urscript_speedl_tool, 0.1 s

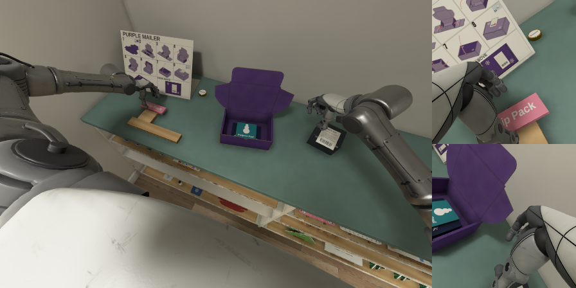R 377 496 429, -2 100 9, -25 -9 96, 29, tips 15 19 123, 16 83 124, 7 47 80, -11 43 71. L -338 626 667, 6 100 -8, -39 -4 -92, 74, tips 11 -6 134, 25 -96 135, 7 -96 135, -11 -97 131. Base. Head 24 57. Camera 699, 0 84 54, 100 0 0

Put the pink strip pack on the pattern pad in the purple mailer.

speedl(in_tool([0.000, 0.000, 0.000, 0.00, 0.00, 0.00]), a=5) # right
rq_move(182) # right
set_thumb([0.000, 0.000, 0.000]) # right
set_index([0.000, 0.000, 0.000]) # right
set_middle([0.000, 0.000, 0.000]) # right
set_ring([0.000, 0.000, 0.000]) # right
speedl(in_tool([0.000, 0.000, 0.000, 0.00, 0.00, 0.00]), a=5) # left
rq_move(72) # left
set_thumb([0.000, 0.000, 0.000]) # left
set_index([0.000, 0.000, 0.000]) # left
set_middle([0.000, 0.000, 0.000]) # left
set_ring([0.000, 0.000, 0.000]) # left
set_base([0.000, 0.000, 0.00])
set_head([0.00, 0.00])
